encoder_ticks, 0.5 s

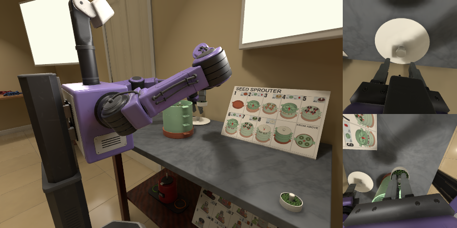R joints 122 37 78 89 -23 -122 -25, 512 -160 235, 0 0 -100, -88 -47 0, 11. L joints 98 3 73 38 -62 -81 -118, 732 77 82, 37 1 -93, -4 100 0, 53. Torso joints 644. Base. Camera -106 -715 396, 58 76 -28, 79 -61 -4
3433,2471,2933,3063,1782,665,1759,11,3161,2084,2874,2484,1341,1129,700,53,644,0,0,2048

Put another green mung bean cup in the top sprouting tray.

3420,2230,2950,2890,1807,697,1808,0,3161,2084,2874,2484,1341,1129,700,53,645,0,0,2048
